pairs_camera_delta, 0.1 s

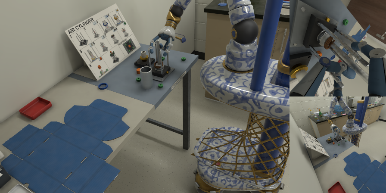R 80 -220 1329, -35 93 -12, -41 -26 -87, 60, tips 0 28 103, 37 21 147, -37 22 147. Base. Camera 1580, -10 -78 -61

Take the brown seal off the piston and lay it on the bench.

position x=+4 y=+27 z=+20 rotation rx=+0.5 ry=+0.2 rz=+0.0 grip=+1 thumb thumb_x=+0 thumb_y=+0 thumb_z=-1 index index_x=+0 index_y=+0 index_z=+0 middle middle_x=+0 middle_y=-1 middle_z=+0 | base forward=+0 left=+0 turn_left=+0.0
